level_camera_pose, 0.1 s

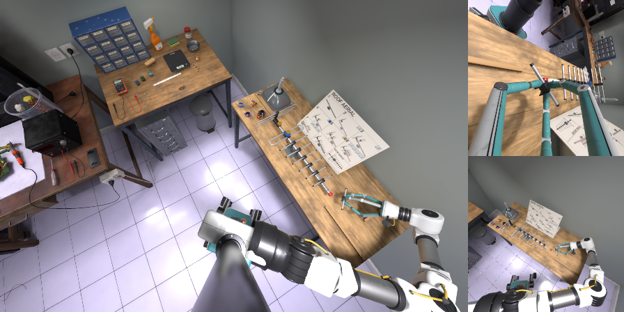R 586 918 109, -73 58 37, 7 -47 88, 16, tips 0 -16 198, 7 5 198, -15 9 199. Base. Camera 1035, -1 93 36, 100 1 0
R647729277427558537507453588016t500500500i500500500m500500500 B500500500

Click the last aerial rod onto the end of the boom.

R650731283437547562542453578017t500522492i475485487m529480485
